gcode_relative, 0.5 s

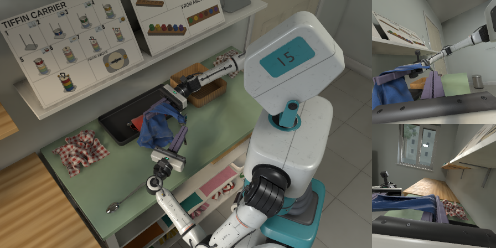R 594 -13 970, 37 92 -8, 93 -37 4, 7. L 429 -20 951, 0 -98 19, -100 -1 -4, 2. Base. Camera 51 764 1942, 29 -61 -74, -90 -43 0

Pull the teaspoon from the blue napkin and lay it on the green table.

T1 G91 G1 X-2.2 Y-6.4 Z20.7 A0.0 B0.0 C0.0 S0.0
T2 G91 G1 X0.0 Y0.0 Z0.0 A0.0 B0.0 C0.0 S0.0
